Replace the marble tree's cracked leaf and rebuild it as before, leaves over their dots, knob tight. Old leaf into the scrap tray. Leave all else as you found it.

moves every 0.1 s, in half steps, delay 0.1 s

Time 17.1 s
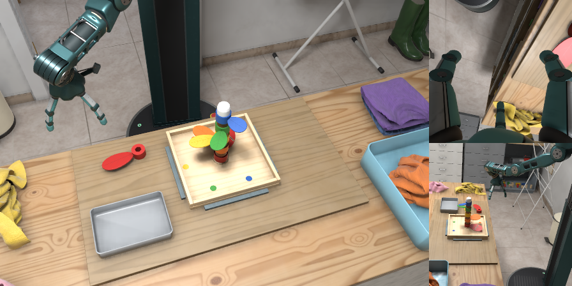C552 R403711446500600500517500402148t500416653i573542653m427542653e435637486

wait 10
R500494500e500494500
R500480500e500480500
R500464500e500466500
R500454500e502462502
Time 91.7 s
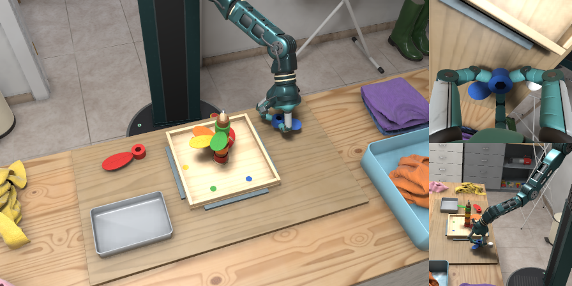C552 R551725452500600500476500597031t500475636i521512636m480512636e503645513

R500526500500504498500i495495497m506495496
R500530500500504498500i495495497m506495496
R500524498i495495497m505495496
R500512500i495495497m505495496
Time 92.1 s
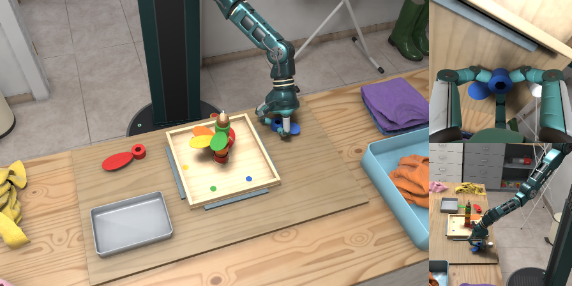C552 R551730452500600500478500598031t500475636i521512636m480512636e505643511

Ri495495497m505495496
Ri495495497m505495497
Ri495495497m505495497
Rt500502499i496496498m504496498
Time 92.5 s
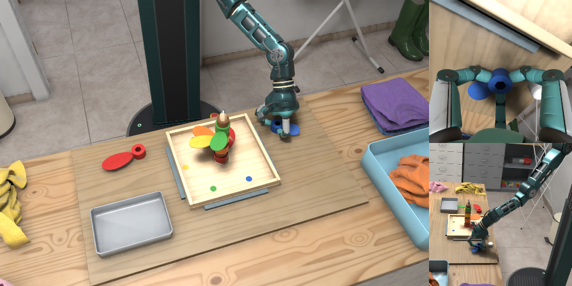C552 R551731452501600500478500598031t500475636i521512636m480512636e506642510

Rt500501500i499499499m502499499
Rt500499500i501500500m499500500
Rt500499500
Rt500498500i501501500m499501500
Rt500497500i502501500m498501500
Rt500494500i505503500m494503500
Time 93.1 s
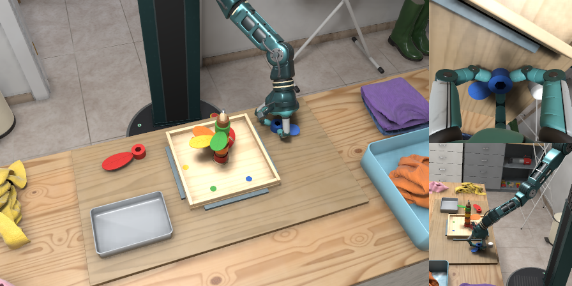C552 R551731452500600500478500598035t500473636i523513636m478513636e506642510

Rt500495501i505503501
Rm495503500
hold
hold
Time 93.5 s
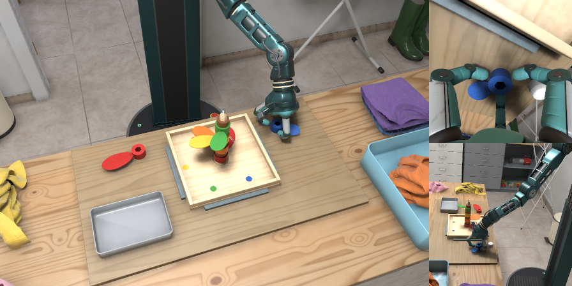C552 R551731452500600500478500598047t500468637i527516637m472516636e506642510

hold
R500496498
R500478498
R500456500
R498436500500502500500
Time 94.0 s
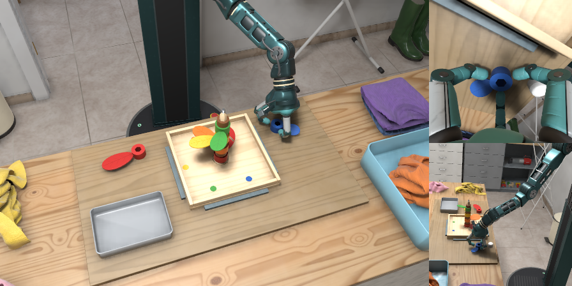C552 R551728452500600500478500598048t500468637i528516637m471516636e505643511

R492422496502506500500
R480412487502518500500
R471408479500528502500
R467412473500534502500
